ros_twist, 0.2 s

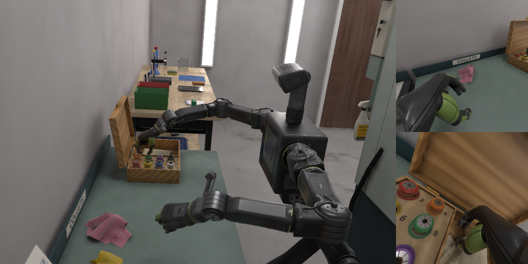R 619 -349 61, 7 -1 -100, 99 -10 7, 25, tips 15 27 124, 24 67 125, 6 67 125, -10 41 66, -22 39 59. L 465 349 145, -1 -57 -82, -99 12 -6, 39, tips 15 -20 124, 23 -74 125, 6 -74 125, -10 -40 66, -21 -39 60. Base. Camera 484 1286 792, -7 -93 -35, -100 5 7

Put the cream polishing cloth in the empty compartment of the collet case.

right_twist: {linear: {x: -0.005, y: -0.018, z: 0.059}, angular: {x: 0.01, y: -0.03, z: 0.00}}
right_gripper: {position: 0.025}
right_thumb: {thumb_x: 0.000, thumb_y: 0.000, thumb_z: 0.000}
right_index: {index_x: 0.000, index_y: 0.000, index_z: 0.000}
right_middle: {middle_x: 0.000, middle_y: 0.000, middle_z: 0.000}
right_ring: {ring_x: 0.000, ring_y: 0.000, ring_z: 0.000}
right_little: {little_x: 0.000, little_y: 0.000, little_z: 0.000}
left_twist: {linear: {x: 0.000, y: 0.000, z: 0.000}, angular: {x: 0.00, y: 0.00, z: 0.00}}
left_gripper: {position: 0.040}
left_thumb: {thumb_x: 0.000, thumb_y: 0.000, thumb_z: 0.000}
left_index: {index_x: 0.000, index_y: 0.000, index_z: 0.000}
left_middle: {middle_x: 0.000, middle_y: 0.000, middle_z: 0.000}
left_ring: {ring_x: 0.000, ring_y: 0.000, ring_z: 0.000}
left_little: {little_x: 0.000, little_y: 0.000, little_z: 0.000}
cmd_vel: {linear: {x: 0.000, y: 0.000}, angular: {z: 0.00}}
